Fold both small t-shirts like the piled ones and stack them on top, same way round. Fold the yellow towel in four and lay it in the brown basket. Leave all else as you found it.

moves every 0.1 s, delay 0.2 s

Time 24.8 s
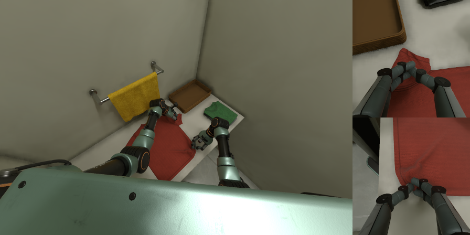C557 R531687313453585477438487578000t500497645i512508649m488512644e552629248 L498682371543587525541506409000t500503640i512500644m488494646e458620279 E505557

Lt500496499i500502499m500505498
Lt500501502i500498501m500499501
Lt500509506i500491504m500491504
Lt500529510i500474507m500475507
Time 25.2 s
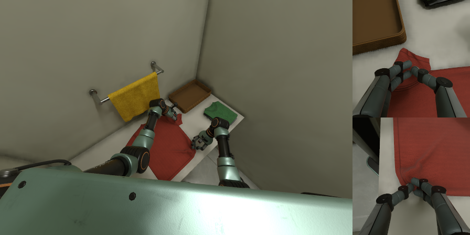C557 R531687313453585477438487578000t500497645i512508649m488512644e552629248 L498682371543587525541506409000t500506642i512494647m488495646e458620279 E505557

Lt500550507i500456506m500452505
Lt500554501i500448499m500440498
Lt500543494i500460496
Lt500525493i500475495
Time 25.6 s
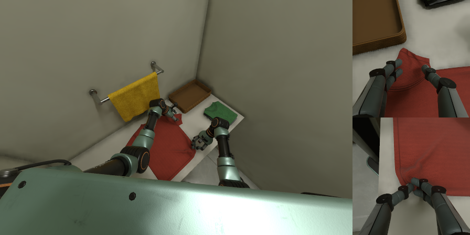C557 R531687313453585477438487578000t500497645i512508649m488512644e552629248 L498682371543587525541506409060t500541652i512464654m488464654e458620279 E505557

Lt500513495i500484495m500489496
Lt500506498
Lt500498499i500498497m500501498
L500500499501501500500t500488500i500509499m500511499
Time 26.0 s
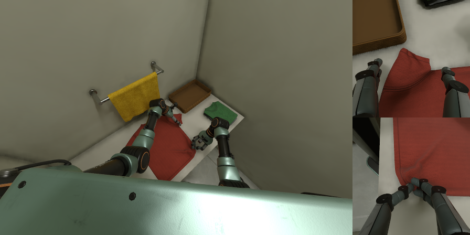C557 R531687313453585477438487578000t500497645i512508649m488512644e552629248 L499682371543587525541506409126t500575646i512430649m488427648e458620279 E505557

L501501500501502501500t500488500i500511499m500512499
L502502500500503501500t500488500i500510499m500510499
L504501500500504500500t500491499i500510499m500510499
L504502499500505500500t500493500i500511500m500511500
